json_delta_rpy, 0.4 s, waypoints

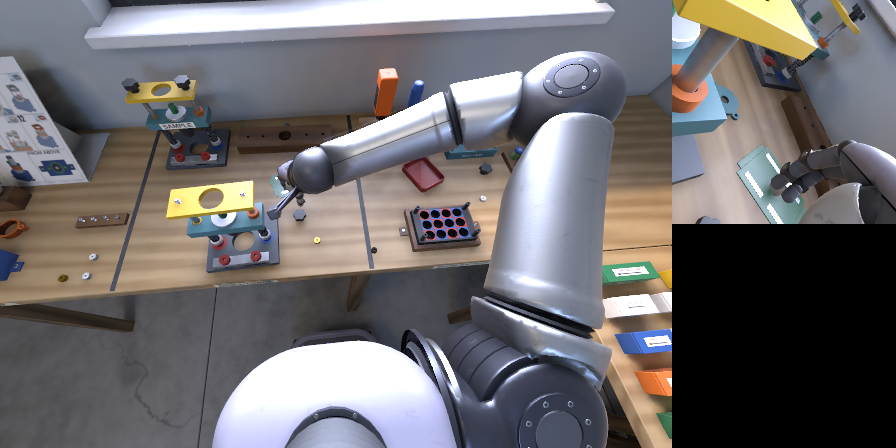R 452 53 117, 0 0 -100, 89 46 0, 41, tips 13 14 104, 20 68 106, 5 67 105, -8 34 55. Base. Head -6 63. Camera 114 -8 615, 45 -4 -89, -10 -99 0

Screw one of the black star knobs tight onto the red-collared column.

{"arm": {"position": {"x": 0.4, "y": -2.6, "z": -43.3}, "rotation": {"roll": 0.2, "pitch": 0.1, "yaw": 2.3}, "grip": 0.59, "thumb": {"thumb_x": 0.0, "thumb_y": -4.8, "thumb_z": 0.1}, "index": {"index_x": 0.0, "index_y": 1.4, "index_z": -0.1}, "middle": {"middle_x": 0.0, "middle_y": 2.4, "middle_z": 0.2}, "ring": {"ring_x": 0.0, "ring_y": 0.0, "ring_z": 0.7}}, "base": {"forward": 0.1, "left": 0.1, "turn_left": 0.0}, "head": {"pan": 0.1, "tilt": -0.2}}
